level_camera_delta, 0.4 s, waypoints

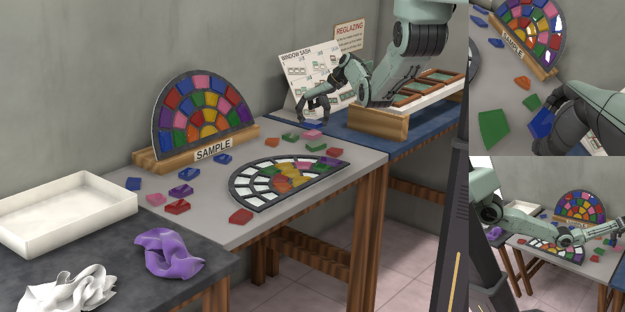R 308 850 2391, 0 100 0, -92 0 39, 66, tips 19 12 149, 31 98 150, 8 97 150, -13 52 68. Base. Camera 927, 0 39 92, 100 -1 0

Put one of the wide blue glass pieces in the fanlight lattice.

R438496375503446499485t500515499i499494499m500491499r500500500 B500500500
